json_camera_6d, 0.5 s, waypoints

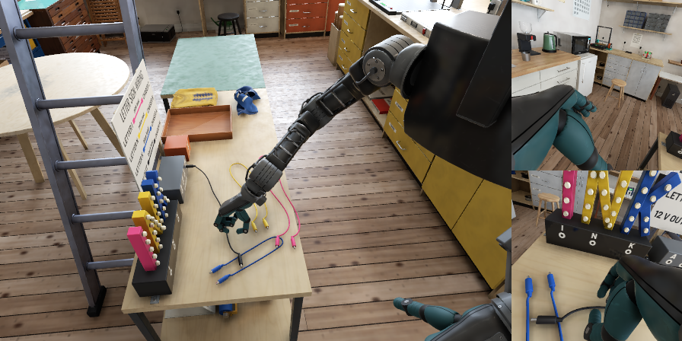R -69 193 937, 4 91 41, -99 -3 17, 11, tips 18 28 106, 17 65 108, 6 44 74, -10 41 66. L 174 223 415, -51 27 82, 67 -47 58, 96, tips 15 12 123, 21 -106 124, 4 -106 125, -13 -107 122. Base. Camera 812, -3 -75 -66
{"right": {"position": [-0.069, 0.193, 0.937], "rotation": [-0.162, 0.409, -0.898, -0.986, -0.027, 0.166], "gripper": 0.011, "thumb": [0.018, 0.028, 0.106], "index": [0.017, 0.065, 0.108], "middle": [0.006, 0.044, 0.074], "ring": [-0.010, 0.041, 0.066]}, "left": {"position": [0.174, 0.223, 0.415], "rotation": [-0.541, -0.840, -0.054, 0.670, -0.469, 0.575], "gripper": 0.096, "thumb": [0.015, 0.012, 0.123], "index": [0.021, -0.106, 0.124], "middle": [0.004, -0.106, 0.125], "ring": [-0.013, -0.107, 0.122]}, "base": [0.000, 0.000, 0.000]}

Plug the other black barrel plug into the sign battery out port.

{"right": {"position": [-0.054, 0.246, 0.920], "rotation": [0.196, 0.395, -0.897, -0.978, 0.142, -0.151], "gripper": 0.011, "thumb": [0.017, 0.028, 0.106], "index": [0.017, 0.065, 0.108], "middle": [0.006, 0.044, 0.074], "ring": [-0.010, 0.041, 0.066]}, "left": {"position": [0.174, 0.223, 0.415], "rotation": [-0.540, -0.840, -0.055, 0.670, -0.469, 0.575], "gripper": 0.096, "thumb": [0.015, 0.012, 0.123], "index": [0.021, -0.106, 0.124], "middle": [0.004, -0.106, 0.125], "ring": [-0.013, -0.107, 0.122]}, "base": [0.000, 0.000, 0.000]}
